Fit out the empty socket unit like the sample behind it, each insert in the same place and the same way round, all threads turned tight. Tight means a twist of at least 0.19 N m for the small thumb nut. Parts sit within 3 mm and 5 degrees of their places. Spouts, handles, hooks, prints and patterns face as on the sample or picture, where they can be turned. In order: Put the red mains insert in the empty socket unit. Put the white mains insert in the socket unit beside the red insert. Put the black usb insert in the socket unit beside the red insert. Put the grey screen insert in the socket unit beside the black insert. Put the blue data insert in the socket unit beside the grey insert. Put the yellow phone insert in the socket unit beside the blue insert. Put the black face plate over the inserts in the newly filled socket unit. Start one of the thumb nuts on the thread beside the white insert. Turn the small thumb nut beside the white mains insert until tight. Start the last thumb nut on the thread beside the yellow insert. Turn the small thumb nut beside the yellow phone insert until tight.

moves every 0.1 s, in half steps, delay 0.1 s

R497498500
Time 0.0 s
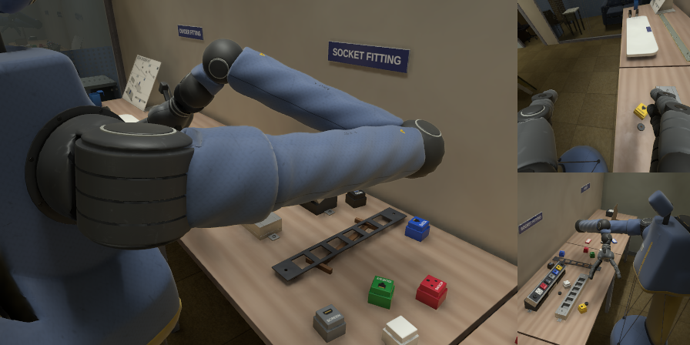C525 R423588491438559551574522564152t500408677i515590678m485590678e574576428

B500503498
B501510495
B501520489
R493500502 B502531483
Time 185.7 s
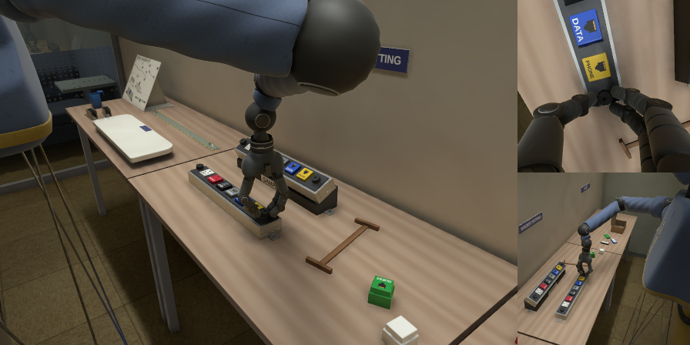C525 R498636473500600500596500528022t500477677i515522678m485521678e519516373

R497492501500482500500t500499500i500501500m500502500
R498488499498456499500
R498486499498430499500
R497488501500412500500e504480500
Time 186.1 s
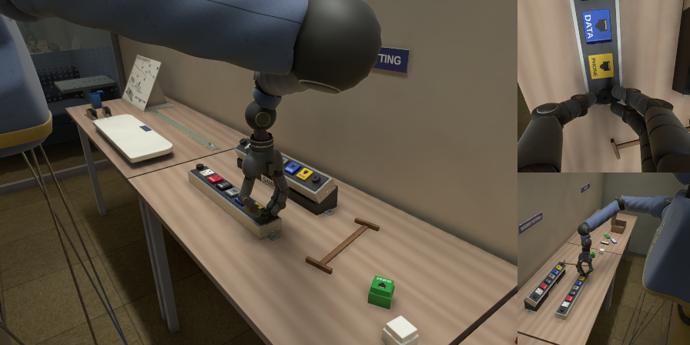C525 R498635473500600500588500548025t500476676i515523678m485523678e520515374

R498492499500402500500i500501500
R498496499500400500500
R498498499498400499500
R497498501498402499500e505484509
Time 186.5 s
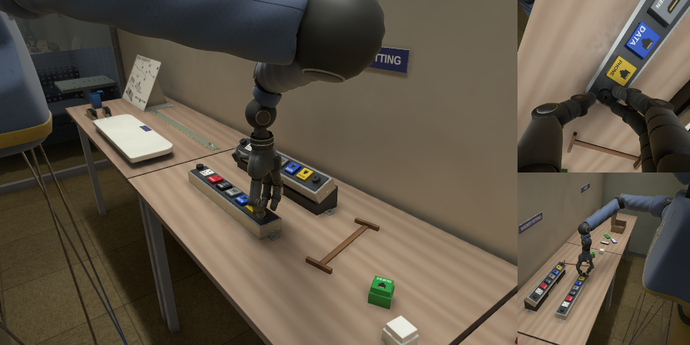C525 R498634473500600501536499593025t500476676i515523678m485523678e520512374

R497498501500402500500
R499496502500400500500
R498496499498400499500e504486502
R497496501498400499500
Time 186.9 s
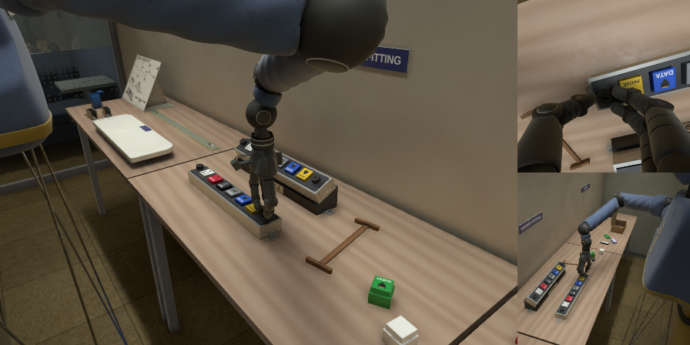C525 R498634473500600500465500594025t500476676i515524678m485523678e521509375

R499496502500400500500e504480506
R499498502500402500500
R497496501500402500500
R497496503498400499500
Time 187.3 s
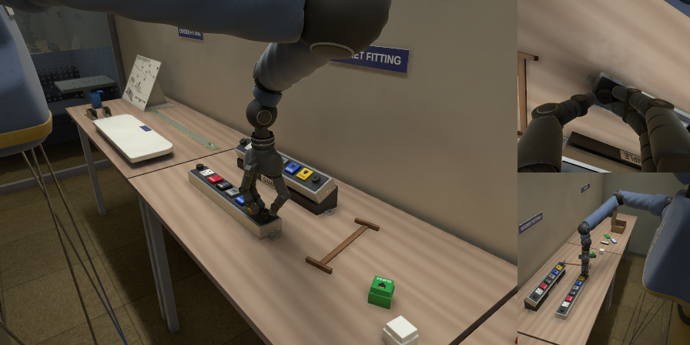C525 R498634473500600500412500547025t500476676i515524678m485523678e522505377

R498496504500400500500e503486508
R497498503500402500500
R497498501500402500500e503482508
R496496500498400499500
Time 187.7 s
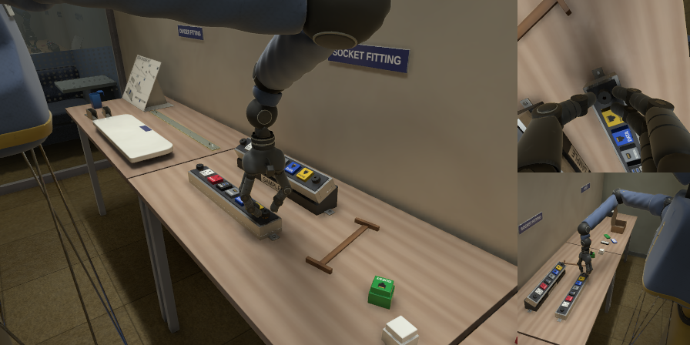C525 R498634474500600500403500477025t500476676i515524678m485523678e523502379

R497496503500400500500
R495498502500400500500e503486503
R496496500500400500500
R496496500500400500500e503480508
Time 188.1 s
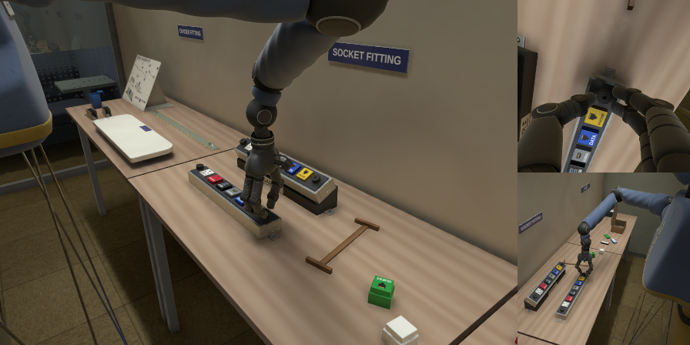C525 R498634474500600500443500418025t500476676i515524678m485523678e524499381

R496498500500402500500
R498498499500402500500
R496498500500400500500e503482510
R496496500501400498500
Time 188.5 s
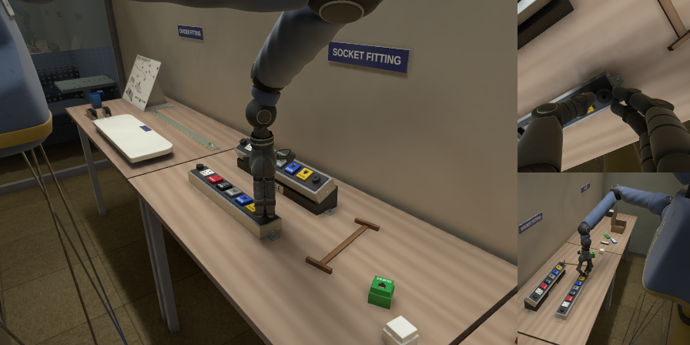C525 R498634474500600500512500401025t500476676i515524678m485523678e525495383

R497496501501400498500
R496498498500402500500e501484509
R498498499500402500500
R498500499498402499500
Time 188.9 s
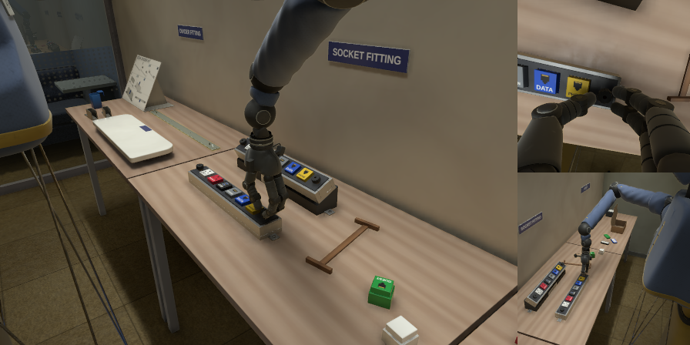C525 R498634474500600500575500434025t500476676i515524678m485523678e525490386

R496506498498410499500e503486514
R497508501500422500500
R498504499500448500500
R498500499500478500500
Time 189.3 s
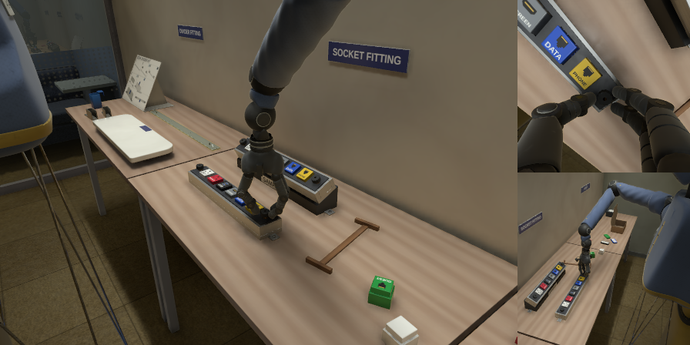C525 R498636474500600500599500489025t500476676i515524678m485523678e526487389

hold
hold
R496498500t500501500i500499500m500499500
Rt500504500i500496500m500496500
Rt500504500
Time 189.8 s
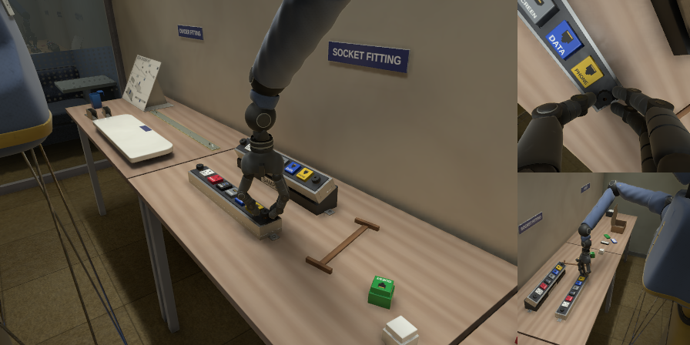C525 R498636474500600500600500494024t500476676i515523678m485523678e526487389

Rt500504500i500496500m500496500
Rt500499500i500495500m500496500
Ri500501500m500496500
Rt500501500i500499500m500501500
Rt500511496i500493497m500496498
Rt500517494i500487496m500490496
Ri500488496m500489496
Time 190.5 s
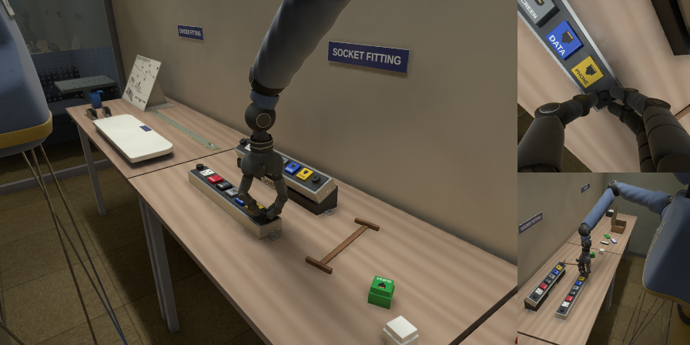C525 R497636474500600500600500494016t500480676i515519678m485517677e526487389

Rt500514495
R500496500500520500500
R499496502500548500500
R497496501500572500500e499514487
R497496501500590500500t500517493i500487495m500489496
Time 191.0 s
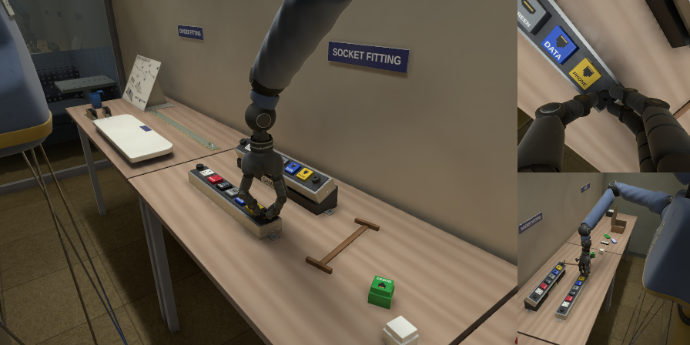C525 R497636474500600500598500478015t500480676i515518678m485516677e526488389

R500496500500598500500t500519492i500486495m500487495
R500496500500600500500t500520491i500485494m500486495e496524483
R498496499500600500500
R498496499500600500500m500487495
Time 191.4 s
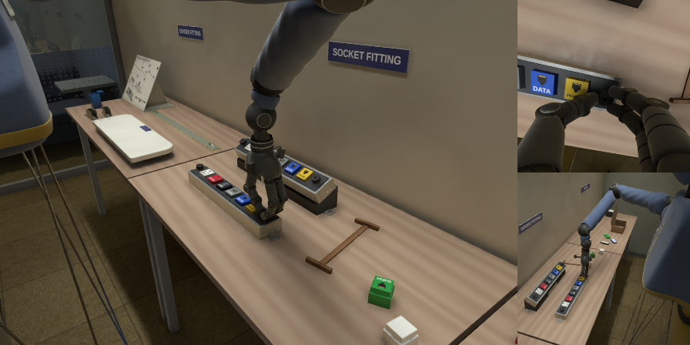C525 R498636474500600500562500422014t500480676i515518678m485516677e525492386

R499496497500600500500e495520485
R499496497499600497500
R499496497499600497500
R497496497500600500500e495520485
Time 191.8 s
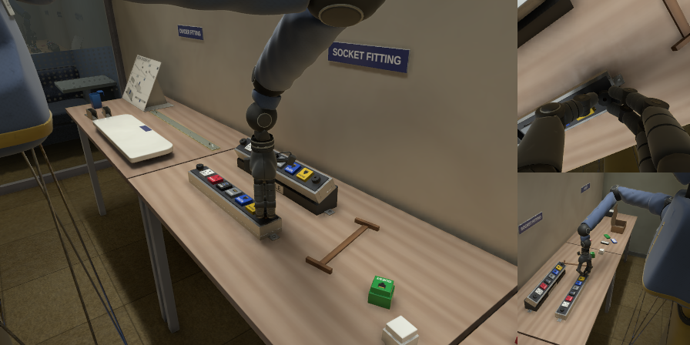C525 R498636474500600500494500400014t500480676i515517677m485516677e525496384

R497496497500600500500
R497496497500600500500
R497496497500600500500e495518485
R495496496500598500500
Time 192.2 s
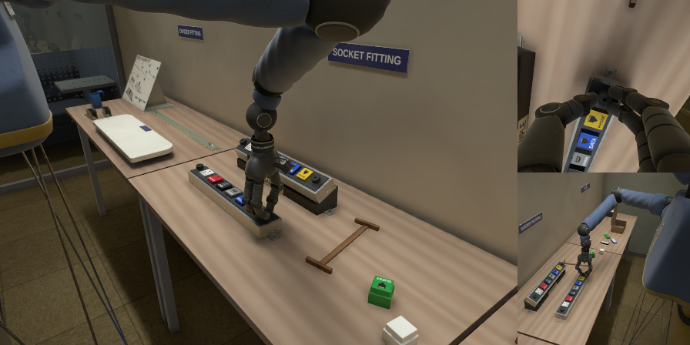C525 R498636474500600500429500429014t500480676i515517677m485516677e524501381

R495496496500598500500
R495496496500600500500e495520487
R495496496500600500500
R495496496500600500500e496514490
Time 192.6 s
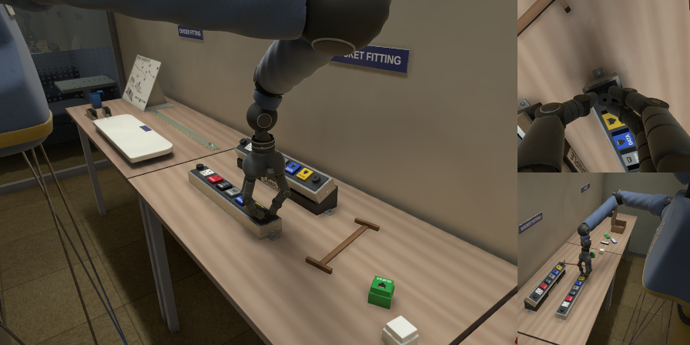C525 R498636474500600501400500494014t500480676i515517677m485516677e523504379

R495496496500600500500
R494496498500600500500
R494496498500600500500e495518491
R494496498500600500500
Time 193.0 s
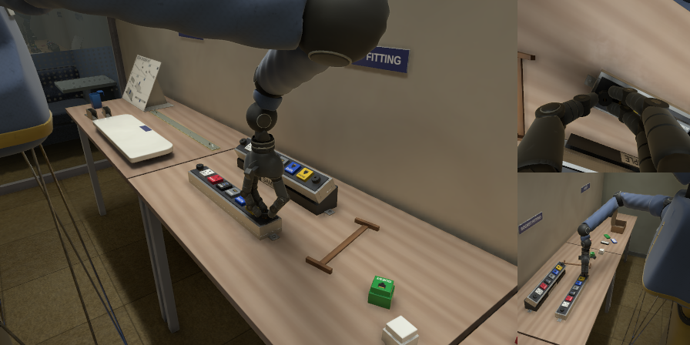C525 R498636474500600500427500569014t500480676i515517677m485516677e522509376

R494496498500598500500
R494496498500598500500e495514491
R494496500500600500500
R494496500500600500500
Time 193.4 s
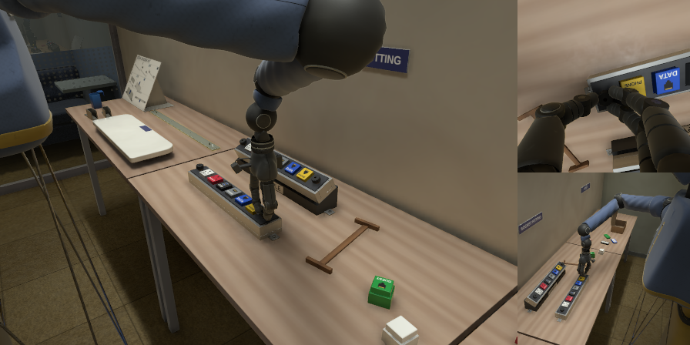C525 R498636473500600500491500600014t500480676i515517677m485516677e521512375

R494496500500600500500e496514490
R496496500500600500500
R496496500500600500500
R496496500500598500500e495514491
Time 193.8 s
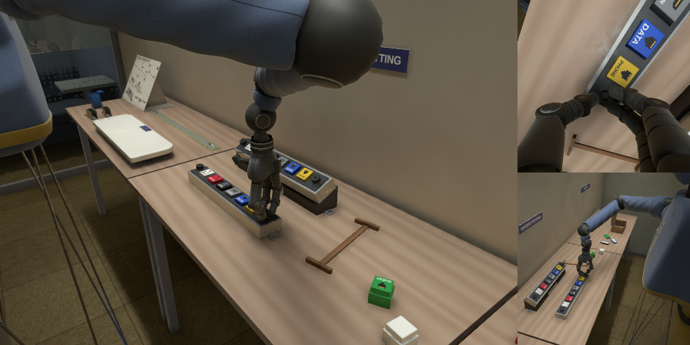C525 R498637473500600500552500585014t500481676i515518677m485517677e520514374

R497496501500588500500
R497496501500576500500
R498496499500548500500
R498496499500520500500
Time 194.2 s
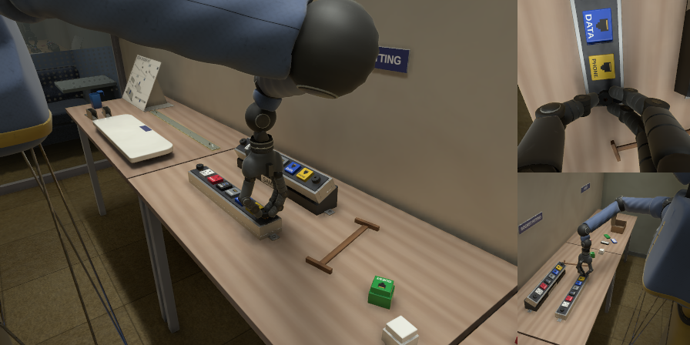C525 R497637474500600500593500537014t500481676i515518677m485516677e519517374

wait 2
Rt500517493i500487495m500488495
Rt500507497i500495498m500495498
Rt500499500i500501500m500501500
Rt500498500i500502500m500502500
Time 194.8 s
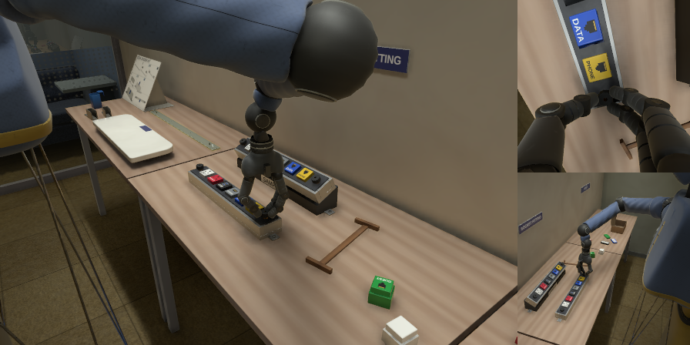C525 R497637474500600500596500528015t500480676i515519678m485517677e519518373

Rt500497500i500502500m500503500
Ri500502500
hold
hold
R497496501501498498500
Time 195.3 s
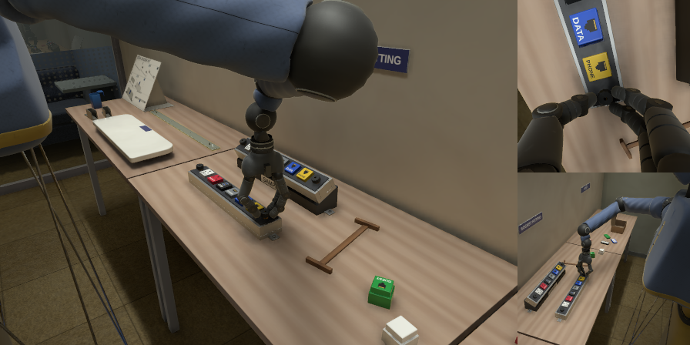C525 R498636473500600500596500528022t500477676i515522678m485520677e519518373

R497492501501476498500
R498488499500450500500e504484500
R498486499500426500500e506478502
R497490501500410500500m500501500e504482500
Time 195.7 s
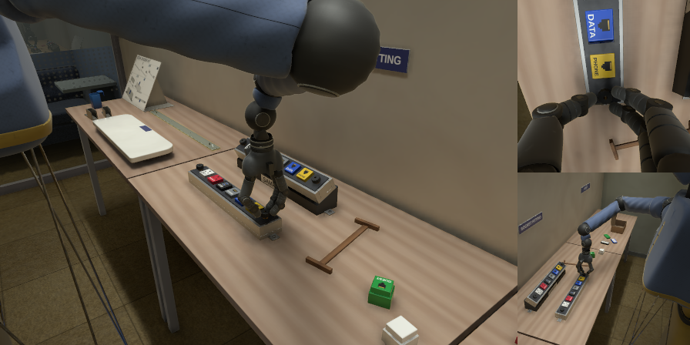C525 R498635473500600500586500550022t500477676i515522678m485520677e519516373

R497492501500402500500i500501500m500502500e503486503
R497496501498400499500t500499500m500503500e504488506
R498498499498400499500
R499496502500400500500
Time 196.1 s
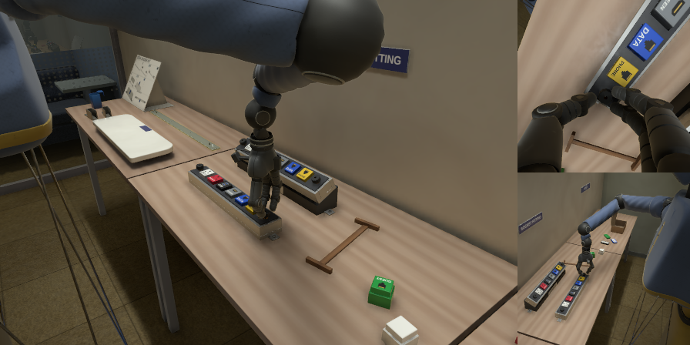C525 R498635473500600500532500595024t500476676i515523678m485522678e520513374

R498496499500402500500e503484503
R498498499500402500500
R499498502500400500500
R499498502498400499500e504486506
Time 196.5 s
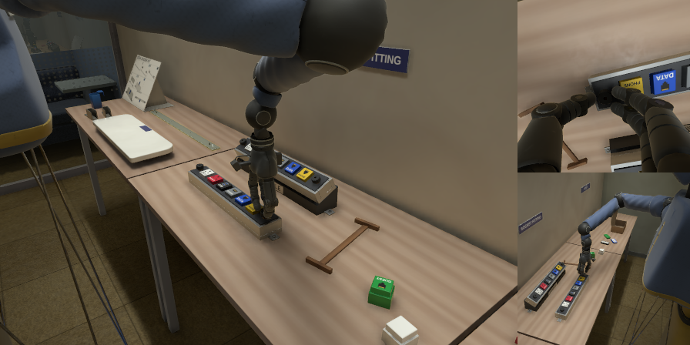C525 R498635473500600500462500592025t500476676i515523678m485523678e521510375

R497496503498400499500
R497496503500400500500
R497496501500402500500e504484502
R497496501500402500500
